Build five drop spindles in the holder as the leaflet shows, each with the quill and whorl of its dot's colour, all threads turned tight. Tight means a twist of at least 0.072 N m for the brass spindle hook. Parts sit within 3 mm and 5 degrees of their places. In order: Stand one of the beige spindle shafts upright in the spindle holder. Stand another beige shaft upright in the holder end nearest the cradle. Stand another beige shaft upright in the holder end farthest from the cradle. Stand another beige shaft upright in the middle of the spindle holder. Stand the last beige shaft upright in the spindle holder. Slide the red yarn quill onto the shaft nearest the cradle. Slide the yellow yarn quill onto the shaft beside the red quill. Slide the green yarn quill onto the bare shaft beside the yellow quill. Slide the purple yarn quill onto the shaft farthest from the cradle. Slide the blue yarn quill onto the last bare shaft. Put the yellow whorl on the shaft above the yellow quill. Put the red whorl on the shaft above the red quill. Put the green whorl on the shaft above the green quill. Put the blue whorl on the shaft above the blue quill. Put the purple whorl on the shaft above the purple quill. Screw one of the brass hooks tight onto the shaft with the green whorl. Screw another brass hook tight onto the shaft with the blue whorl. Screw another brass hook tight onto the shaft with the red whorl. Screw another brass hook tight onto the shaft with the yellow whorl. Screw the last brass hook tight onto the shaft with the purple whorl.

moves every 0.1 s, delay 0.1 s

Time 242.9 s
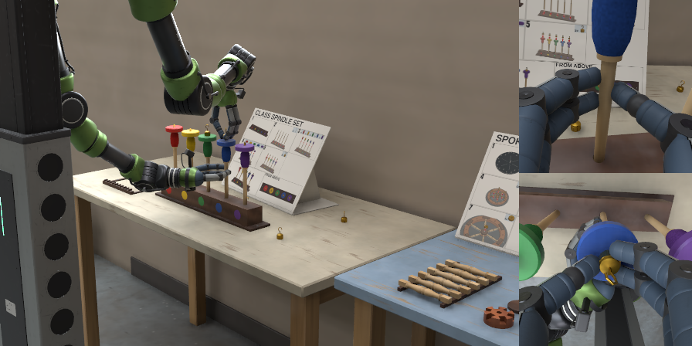C515 R476617802503600497571496430007t500488645i512512646m488513646e459572712 L475646801583500555555500417006t500513645i512489646m488489647e370587746

R500501500501557500500 L501499498500483500500
R500501500501552500500t500505498i500497499 L501499498500485500500
R500501500501538500500t500502500i500499500m500499500 L501499498500489500500
R500501499t500499500i500501500m500501500
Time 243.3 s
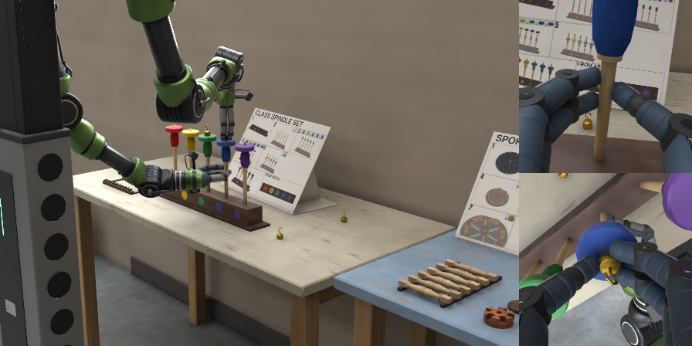C515 R477617803500600496514496401008t500488645i512512646m488513646e454576706 L475646801571499570570500429006t500513645i512489646m488489647e369587742

R499500499500491499500t500498500i500502500m500502500 L500499499500502500500
R499500498500465500500t500497500i500503500m500503500 L499499500500510500500
R498499498500444500500 L498499501500516500500
R498498498500434500500t500498500i500502500 L498499502500519500500
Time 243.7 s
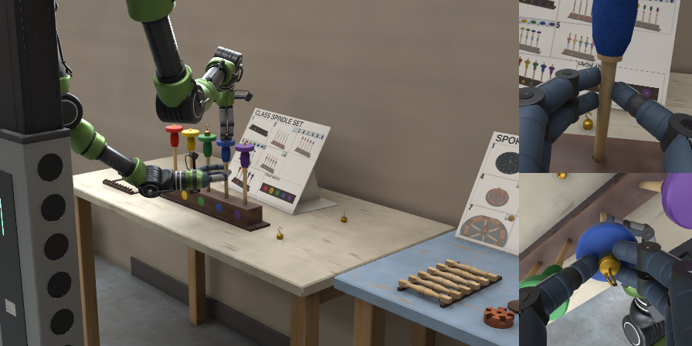C515 R476617802501600496527496404013t500485645i512515646m488515646e454576706 L475646801573499568568500427006t500513645i512489646m488489647e369587742

R498497498501429500500i500501500 L498500502500519500500
R498496498501428501500 L498500502500519500500
R498497498500430501500i500499500 L498500501500519500500
R499497498500437501500t500503500i500497500m500497500 L498499501500517501500
